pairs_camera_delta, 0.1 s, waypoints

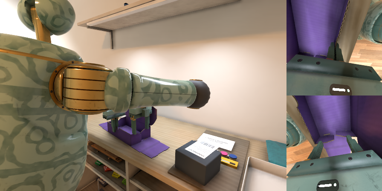R -12 167 747, 0 98 22, 72 -15 68, 76. L -153 184 812, 2 98 21, -74 16 -66, 2. Base. Camera 394, -1 -98 -21

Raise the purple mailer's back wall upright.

R: position x=-1 y=+6 z=+1 rotation rx=-1.4 ry=-0.2 rz=+0.6 grip=-18 | L: position x=+1 y=+9 z=+3 rotation rx=+0.2 ry=-0.4 rz=+0.0 grip=+41 | base forward=+0 left=+0 turn_left=+0.0
